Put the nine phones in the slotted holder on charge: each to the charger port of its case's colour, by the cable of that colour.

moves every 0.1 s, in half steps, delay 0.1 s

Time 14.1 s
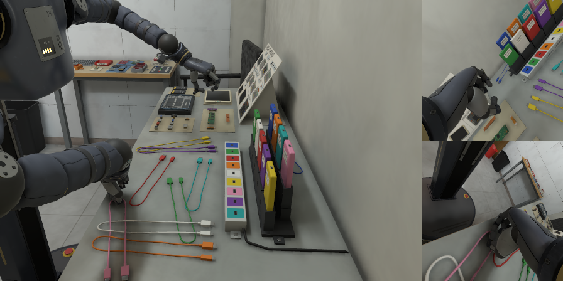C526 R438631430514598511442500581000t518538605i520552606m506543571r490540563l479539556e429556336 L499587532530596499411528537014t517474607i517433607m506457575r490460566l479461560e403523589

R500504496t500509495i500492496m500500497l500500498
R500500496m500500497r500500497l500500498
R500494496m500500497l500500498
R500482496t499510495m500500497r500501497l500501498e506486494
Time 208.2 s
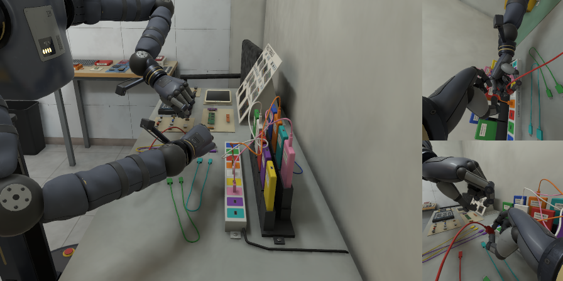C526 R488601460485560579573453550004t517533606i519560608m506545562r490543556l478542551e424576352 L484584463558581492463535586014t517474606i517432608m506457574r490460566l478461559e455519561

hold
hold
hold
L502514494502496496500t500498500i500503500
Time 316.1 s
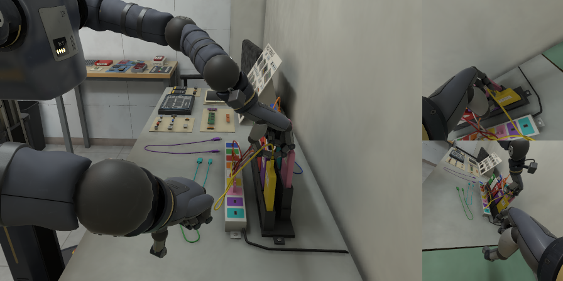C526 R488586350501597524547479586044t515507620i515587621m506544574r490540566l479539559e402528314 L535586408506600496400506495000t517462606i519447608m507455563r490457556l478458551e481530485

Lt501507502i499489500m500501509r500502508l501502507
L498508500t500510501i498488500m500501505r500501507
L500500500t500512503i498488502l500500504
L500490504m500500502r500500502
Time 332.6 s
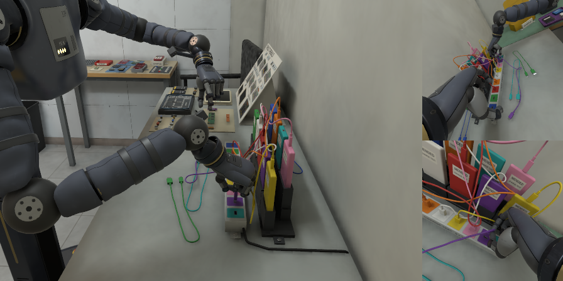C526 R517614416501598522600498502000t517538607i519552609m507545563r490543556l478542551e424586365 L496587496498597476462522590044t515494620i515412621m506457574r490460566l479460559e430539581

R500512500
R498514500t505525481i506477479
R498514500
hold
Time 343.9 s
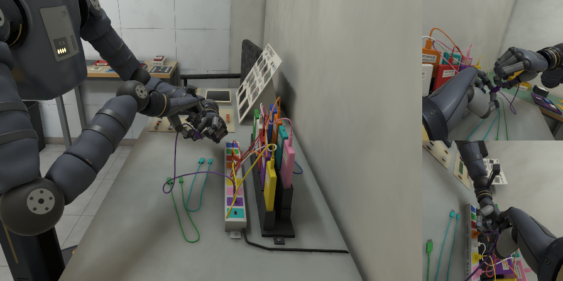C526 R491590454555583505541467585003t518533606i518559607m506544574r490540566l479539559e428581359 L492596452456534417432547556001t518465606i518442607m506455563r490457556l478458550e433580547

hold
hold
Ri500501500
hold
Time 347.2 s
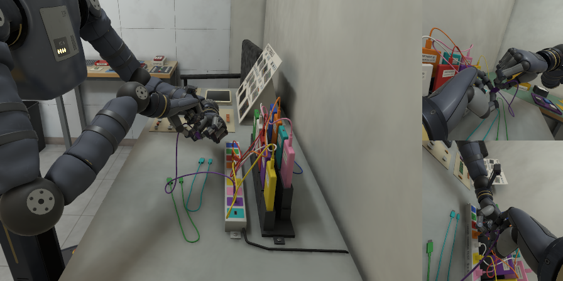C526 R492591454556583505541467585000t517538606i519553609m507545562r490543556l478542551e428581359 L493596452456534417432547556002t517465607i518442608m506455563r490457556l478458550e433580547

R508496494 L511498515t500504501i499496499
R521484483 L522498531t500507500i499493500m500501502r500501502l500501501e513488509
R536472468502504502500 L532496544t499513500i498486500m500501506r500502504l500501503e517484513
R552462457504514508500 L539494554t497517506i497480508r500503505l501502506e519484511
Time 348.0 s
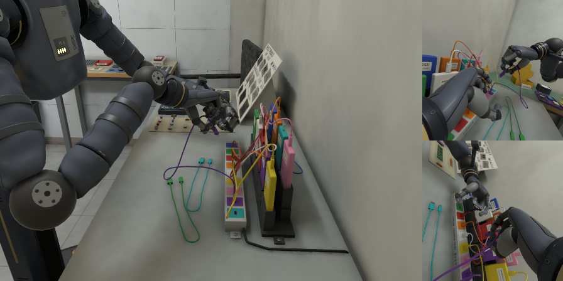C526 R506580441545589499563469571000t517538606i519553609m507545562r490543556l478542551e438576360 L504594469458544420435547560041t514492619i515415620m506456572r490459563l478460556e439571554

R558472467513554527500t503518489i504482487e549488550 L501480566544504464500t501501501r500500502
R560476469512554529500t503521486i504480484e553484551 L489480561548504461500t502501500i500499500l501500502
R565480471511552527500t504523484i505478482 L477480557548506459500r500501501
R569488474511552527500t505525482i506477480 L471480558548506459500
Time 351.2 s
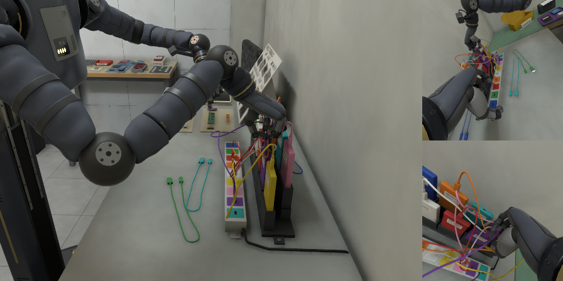C526 R535584428505600501600495495000t517538606i519553609m507545562r490543556l478542551e456568375 L496587501498597476463522590044t515493620i515413621m506456574r490460566l478461560e427541582

R510502499
R512502499
R510502499
R508502500
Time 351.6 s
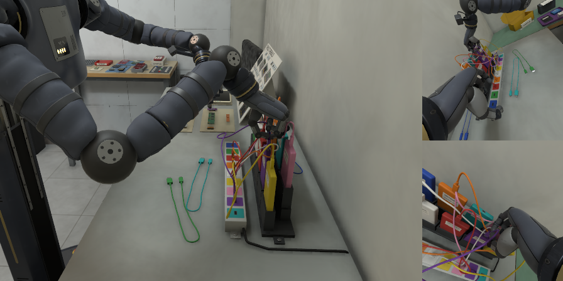C526 R537584428505600501600495495000t517538606i519553609m507545562r490543556l478542551e457567376 L496587501498597476463522590044t515493620i515413621m506456574r490460566l478461560e427541582

R504502498
R500502498500502498500
R496502498
R494500500500500500500
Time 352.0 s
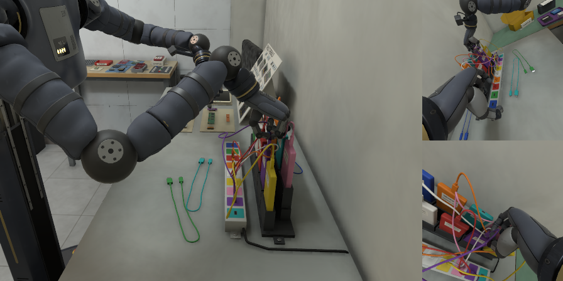C526 R537584428506600501600495495000t517538606i519553609m507545562r490543556l478542551e456568376 L496587501498597476463522590044t515493620i515413621m506456574r490460566l478461560e427541582

hold
Rt504523484i505478482
Rt503519487i504481485m500501499r500501499l500500499
Rt502515491i503485489m500501498r500501498l500501499
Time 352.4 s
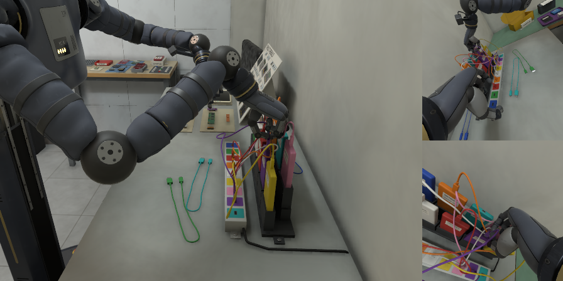C526 R536584428505600501600495495000t517538606i519553609m507545562r490543556l478542551e456568376 L496587501498597476463522590044t515493620i515413621m506456574r490460566l478461560e427541582

Rt502512493i503487491m500500499r500501499
Rl501500500
Rm500500501r500500501
hold
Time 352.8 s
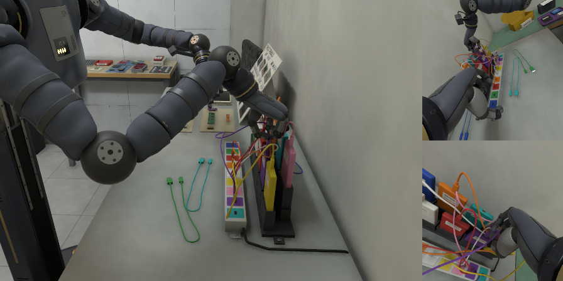C526 R536584428505600501600495495000t517538606i519553609m507545561r490544555l478542550e456568376 L496587501498597476463522590044t515493620i515413621m506456574r490460566l478461560e427541582

hold
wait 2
R498500498502502498500
R498500498506504496500
hold
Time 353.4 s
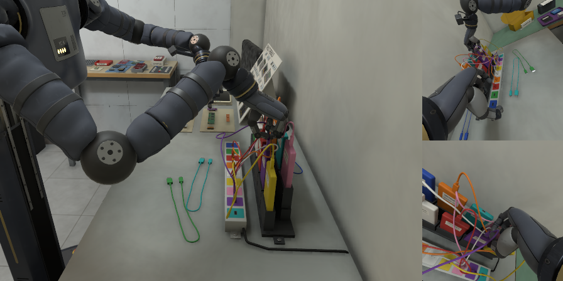C526 R536584428506600502600494494000t517538606i519553609m507546562r490544556l478542550e455568375 L496587501498597476463522590044t515493620i515413621m506456574r490460566l478461560e427541582

R500502500
R500506500
R500510500
R500516500t502515491i503485490m500499501l500500501
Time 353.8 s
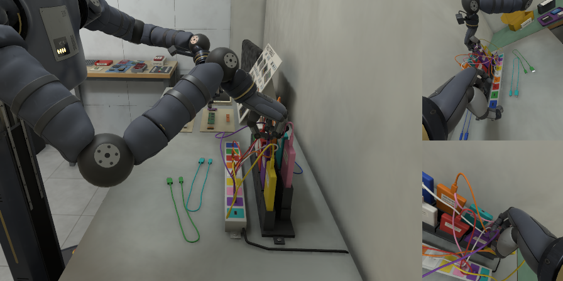C526 R536584428507600503600493493000t517538606i519553609m507546562r490544556l478542550e455569375 L496587501498597476463522590044t515493620i515413621m506456574r490460566l478461560e427541582

R498520500t503518490i504483488
R498518500t503520488i504481486
Rt504522486i505479484
Rt504524484i505477482
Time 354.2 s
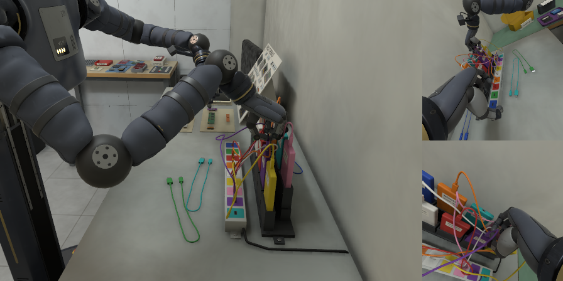C526 R536585428508600503599492493000t517538606i519553608m507545563r490544556l478542551e454569375 L496587501498597476463522590044t515493620i515413621m506456574r490460566l478461560e427541582

Rt505525482i506477480
hold
R500520498
R498524500
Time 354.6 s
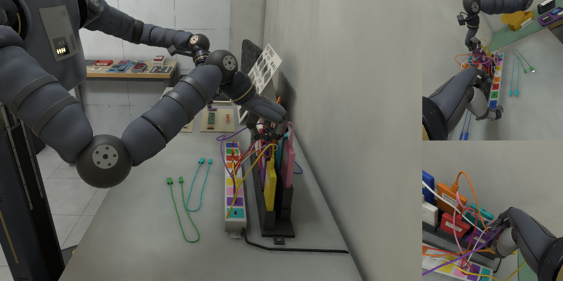C526 R536585428508600503599492493000t517538606i519553608m507545563r490544556l478542551e454569375 L496587501498597476463522590044t515493620i515413621m506456574r490460566l478461560e427541582

R498528500
R498526500
R498528502
hold
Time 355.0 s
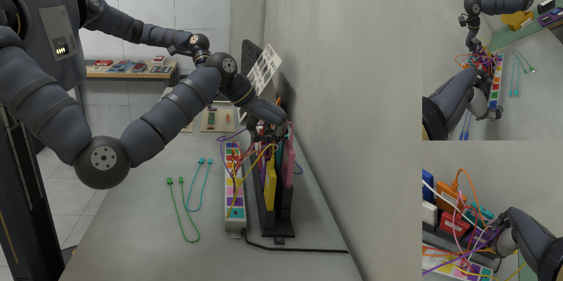C526 R536586428509600504599492493000t517538606i519553608m507545563r490544556l478542551e454570375 L495587501499597476463522590044t515493620i515413621m506456574r490460566l478461560e427541582

hold
R498524502t505524483i506477482r500499500 L503512488504490500500t500498498i500504494
R498520502t504517489i504484488m500500502r500498502l501499502 L503522476508480500500t500491490i501512487
Rt502503497i501500496m500499507r500499503 L500528466512468499500t501489487i501511488
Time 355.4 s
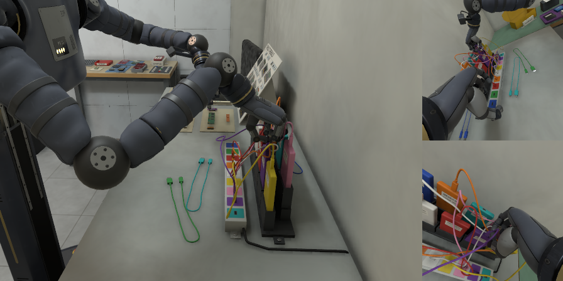C526 R536586428508600504599492493000t517538606i519553608m507545563r490543557l478542551e454570375 L495589498500598478456520588037t515489617i515419614m506456574r490460566l478461560e427542581

R498518502t501492501i499511500r500498508l501498507 L500532462516460501500t501490490i502510494
R498514502t500489502i498513501m499499508r500498507l500499504 L498534462516454499500t501492495i501508498
R500506502t501487504i498513502m499500506 L498536466518450499500t501490499
R500494500t501487505i498510502m500499503r500500502l500500502 L499540472520446499500t501491500i500505500
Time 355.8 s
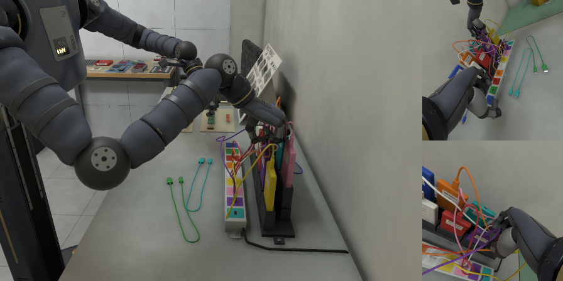C526 R535588428507600503600493493008t517530606i518562606m506543573r490540564l478540557e454570375 L495596491505599491431510572018t516477607i517431608m506456574r490460566l478461560e429548578

R504480496t500497501i498509502m500500502r500500502 L503542476520444499500t500497500i500501500
R501464490t500502500 L505544480520444499500t500500498i501507498m500500499r500500499l501500499
R495452486t500503499e513480487 L501546480520446499500t500501500i500503500m500500501r500500501l501500500
R485444485t500502499i500501501l500499501 L499548482520452499500t501498500m500500501r500500501
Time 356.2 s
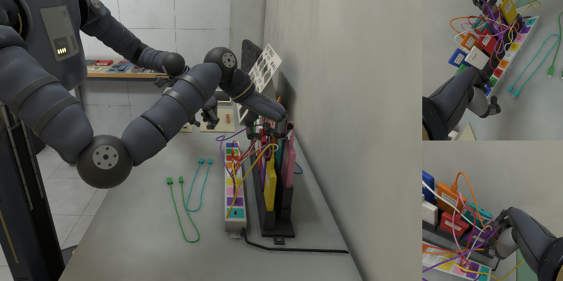C526 R535581427507600503600493493014t518527607i517571608m506543574r490540566l478540559e455568374 L495605487506600507408502540012t517473606i518436607m506456573r490460566l479461559e432565565

R475444481i501496500 L499548484518460499500t501497499i501503499m499500500r500499500
R453462476500504498500 L499544488512472499500t501490496i502510495m500500497r500500497l500500498
R429482474500510494500i500496499l501500500 L500538492506486500500t500499500i500499500m500500501r499500500l499500500
R406494469502518492500 L500528494504494500500m500500501r500500501
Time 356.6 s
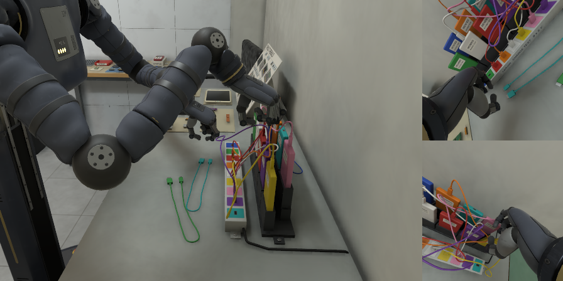C526 R525573422510600503599491490012t518528606i517567608m506543575r490540566l478539559e453568368 L495614484503599516402500520003t518466604i519442605m506457573r490460565l479461559e433575554

R394496463501524488500 L498518496502498500500m500500502l500500501
R393504454503528486500 Lt500502501
R403516441503528486500e423528446
R432534423501530488500e415520436
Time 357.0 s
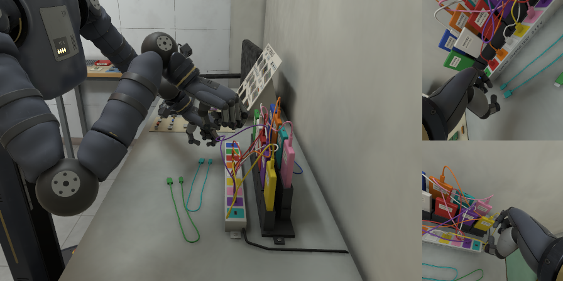C526 R504573412520598502594481471011t517528606i517566608m506543575r490540566l479539559e438576359 L495617484503598517402500519009t518470606i518436607m506457574r490460566l478461560e433576553

R461550412501530488500e406510433
R480554415501524488500
R484550429502516492500
R489536446500510494500
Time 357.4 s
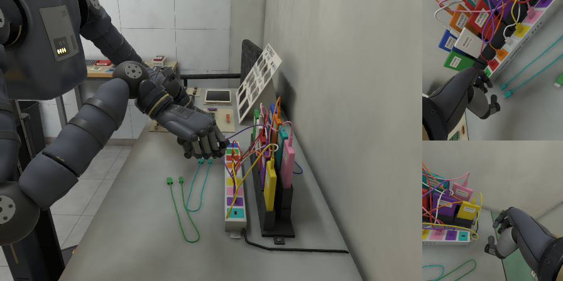C526 R498584395528596500586475455011t517528606i517566608m506543575r490540566l479539559e419577346 L495617484503598517402500519009t518470606i518436607m506457574r490460566l479461560e433576553

R494526464500506496500
R497514480500504498500
hold
hold
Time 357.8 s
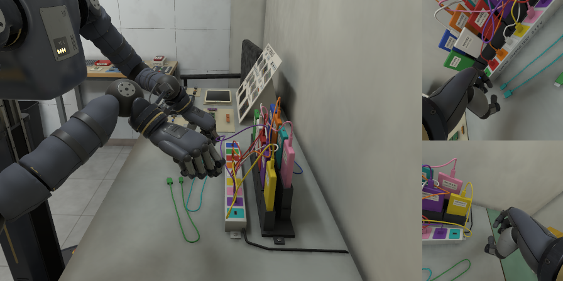C526 R498587390530595499584473453011t517528606i517566608m506543575r490540566l479539559e414575343 L495617484503598517402500519009t518470606i518436607m506457574r490460566l479461560e433576553

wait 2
L498516500
L496532500500498500500
L496546498500496500500
L496552498
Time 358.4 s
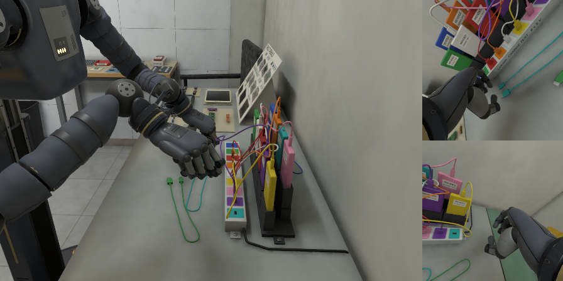C526 R498587390530595499584473453011t517528606i517566608m506543575r490540566l479539559e414575343 L494621484503598517402500518009t518470606i518436607m506457574r490460566l479461560e431577552

L496546500
L498534500
L492518500
L486506503
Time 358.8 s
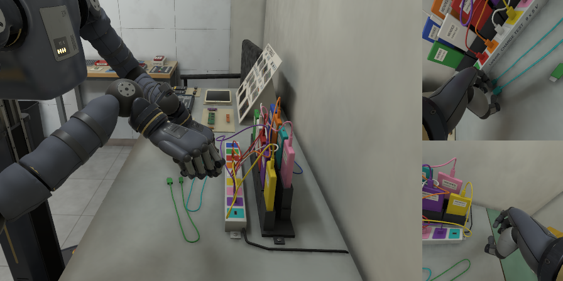C526 R498587390530595499584473453011t517528606i517566608m506543575r490540566l479539559e414575343 L494630484503598517401500517009t518470606i518436607m506457574r490460566l479461560e428579551

L480504505
L482504503i500500501
L488506503
L492510502
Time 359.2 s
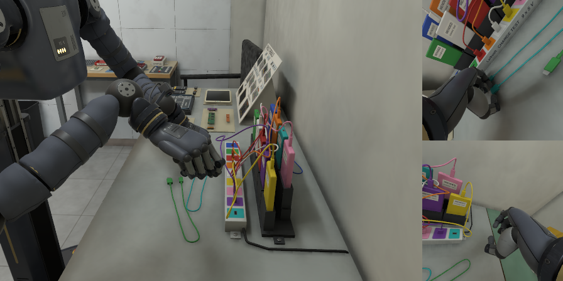C526 R498587390530595499584473453011t517528606i517566608m506543575r490540566l479539559e414575343 L490630484503598517401501517010t518470606i518435608m506457574r490460566l479461560e426579552

hold
L498510502
hold
Li499499501
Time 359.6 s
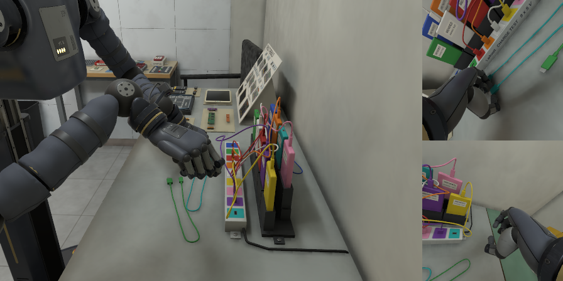C526 R497587390530595499584473453011t517528606i517566608m506543575r490540566l479539559e414575343 L490631484504598517401501517009t518470606i518437607m506457574r490460566l479461560e426579552

Li499498501
Li499497502
hold
Rt500498500i500502500 Lt500495500i500504501
